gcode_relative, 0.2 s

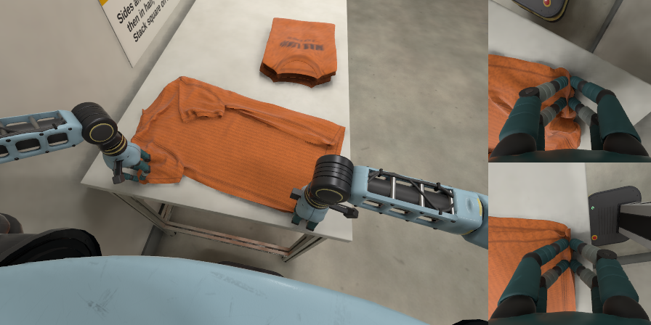R 317 -105 817, 0 0 -100, -98 17 0, 0, tips 19 -9 132, 19 7 132, -19 6 132, -19 -8 132. L 348 377 817, 0 0 -100, -42 91 0, 0, tips 19 7 132, 19 -9 131, -19 -11 131, -19 5 131. Base. Head 12 60. Camera 117 14 1399, 49 10 -87, 20 -98 0

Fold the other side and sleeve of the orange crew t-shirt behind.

T1 G91 G1 X1.9 Y3.0 Z10.3 A0.0 B-0.1 C-0.5 S0.1
T2 G91 G1 X-12.6 Y0.0 Z16.3 A0.5 B0.1 C-0.1 S0.0
